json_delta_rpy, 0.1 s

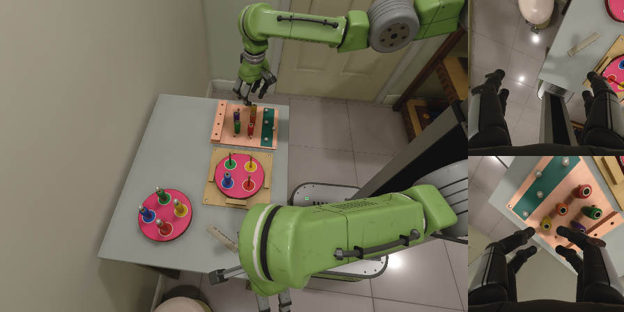R 479 -205 86, 0 0 -100, 70 71 0, 33, tips 18 -24 146, 18 24 146, -18 24 146, -18 -24 146. L 426 331 164, -1 0 -100, 37 -93 0, 126, tips 18 74 147, 18 -74 147, -18 -74 147, -18 74 147. Base. Camera 468 393 696, 6 -51 -86, -99 -11 -1

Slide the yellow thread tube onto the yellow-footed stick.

{"right": {"position": {"x": 0.4, "y": 0.0, "z": -4.3}}}
